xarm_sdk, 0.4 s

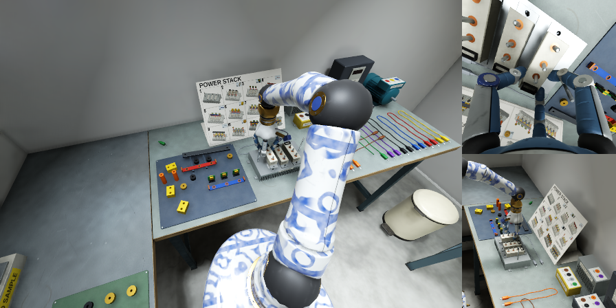R 520 -116 87, -7 -5 -100, -9 99 -5, 36, tips 0 -31 147, 19 13 144, -20 13 144. Base. Camera 16 135 690, 64 -13 -76, -20 -98 0
arm.set_servo_cartesian([520.3, -116.4, 86.7, -177.3, -4.1, -175.0])
arm.set_gripper_position(215)
arm.move_thumb(0.0, -31.4, 146.6)
arm.move_index(18.5, 13.3, 144.0)
arm.move_middle(-19.5, 13.3, 144.2)
base.move(0.0, 0.0, 0.0)

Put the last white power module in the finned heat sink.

arm.set_servo_cartesian([520.3, -114.9, 85.5, -178.0, -4.1, -174.4])
arm.set_gripper_position(124)
arm.move_thumb(0.0, -16.5, 141.3)
arm.move_index(16.5, 4.3, 141.9)
arm.move_middle(-16.4, 3.2, 141.9)
base.move(-0.1, 0.0, 0.0)
